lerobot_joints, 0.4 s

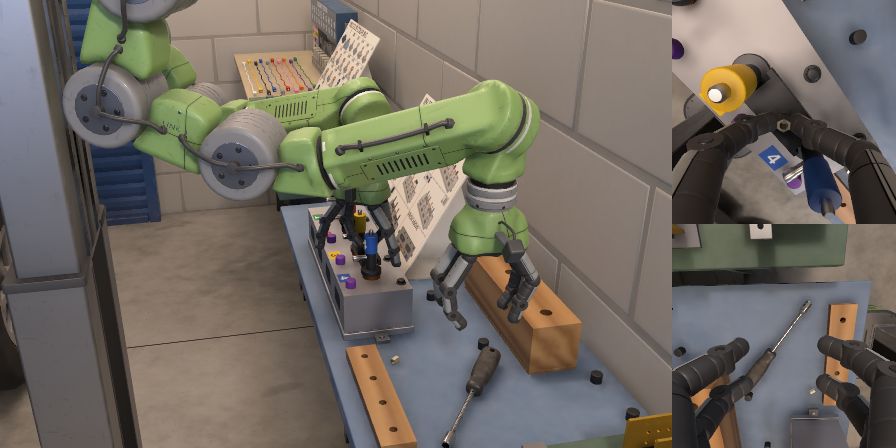R joints 20 -22 78 51 130 135 -71, 456 -333 198, 0 1 -100, -100 0 0, 55, tips 18 -36 146, 18 35 146, -18 36 146, -18 -36 146. L joints -30 -28 58 73 133 130 -56, 375 24 128, 0 0 -100, 77 -63 0, 5, tips 18 10 147, 18 -11 147, -18 -74 147, -18 74 147. Torso joints 835. Base. Camera 131 -1096 682, 16 90 -41, 98 -18 -2
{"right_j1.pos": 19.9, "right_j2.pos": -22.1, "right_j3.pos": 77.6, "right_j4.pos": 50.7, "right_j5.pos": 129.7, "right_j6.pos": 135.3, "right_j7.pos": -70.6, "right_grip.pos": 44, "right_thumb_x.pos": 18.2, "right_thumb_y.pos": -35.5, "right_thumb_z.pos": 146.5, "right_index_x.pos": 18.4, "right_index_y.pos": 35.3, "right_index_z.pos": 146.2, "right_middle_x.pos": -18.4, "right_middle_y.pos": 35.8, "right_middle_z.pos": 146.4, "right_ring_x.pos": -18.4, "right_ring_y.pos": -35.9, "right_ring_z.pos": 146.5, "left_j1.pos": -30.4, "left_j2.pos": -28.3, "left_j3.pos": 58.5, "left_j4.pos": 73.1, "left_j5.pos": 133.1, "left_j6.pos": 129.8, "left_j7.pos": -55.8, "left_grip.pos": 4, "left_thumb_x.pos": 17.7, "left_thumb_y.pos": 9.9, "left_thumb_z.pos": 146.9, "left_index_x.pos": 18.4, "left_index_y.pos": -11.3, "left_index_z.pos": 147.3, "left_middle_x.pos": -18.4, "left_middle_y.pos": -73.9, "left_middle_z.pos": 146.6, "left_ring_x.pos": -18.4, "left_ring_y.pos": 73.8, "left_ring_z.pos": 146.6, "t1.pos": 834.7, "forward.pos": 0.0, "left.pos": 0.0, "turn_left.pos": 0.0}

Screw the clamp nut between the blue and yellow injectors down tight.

{"right_j1.pos": 20.0, "right_j2.pos": -22.2, "right_j3.pos": 77.7, "right_j4.pos": 50.8, "right_j5.pos": 129.7, "right_j6.pos": 135.3, "right_j7.pos": -70.6, "right_grip.pos": 44, "right_thumb_x.pos": 18.2, "right_thumb_y.pos": -35.6, "right_thumb_z.pos": 146.5, "right_index_x.pos": 18.4, "right_index_y.pos": 35.6, "right_index_z.pos": 146.2, "right_middle_x.pos": -18.4, "right_middle_y.pos": 36.5, "right_middle_z.pos": 146.3, "right_ring_x.pos": -18.4, "right_ring_y.pos": -36.3, "right_ring_z.pos": 146.5, "left_j1.pos": -30.4, "left_j2.pos": -29.4, "left_j3.pos": 61.3, "left_j4.pos": 73.3, "left_j5.pos": 130.6, "left_j6.pos": 133.7, "left_j7.pos": -59.7, "left_grip.pos": 0, "left_thumb_x.pos": 16.1, "left_thumb_y.pos": -0.4, "left_thumb_z.pos": 142.7, "left_index_x.pos": 18.4, "left_index_y.pos": -1.6, "left_index_z.pos": 143.1, "left_middle_x.pos": -18.4, "left_middle_y.pos": -73.2, "left_middle_z.pos": 146.6, "left_ring_x.pos": -18.4, "left_ring_y.pos": 73.1, "left_ring_z.pos": 146.6, "t1.pos": 834.7, "forward.pos": 0.0, "left.pos": 0.0, "turn_left.pos": 0.0}
